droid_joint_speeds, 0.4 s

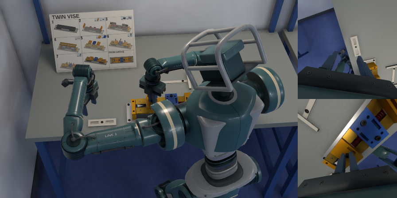R joints 78 -6 -81 87 -103 99 148, 359 123 90, -1 1 -100, -84 -55 0, 12. L joints 106 85 -93 113 -84 101 -111, 363 414 176, 0 0 -100, 66 -75 1, 61. Torso joints 399. Base. Camera -687 597 1409, 60 -26 -75, -41 -91 -1

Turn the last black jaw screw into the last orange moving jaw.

[-0.03, 0.01, 0.03, 0.01, -0.03, 0.02, 0.60, 0.95, 0.00, 0.00, 0.00, 0.00, 0.00, 0.00, 0.00, 0.45, 0.000, 0.000, 0.000, 0.000]
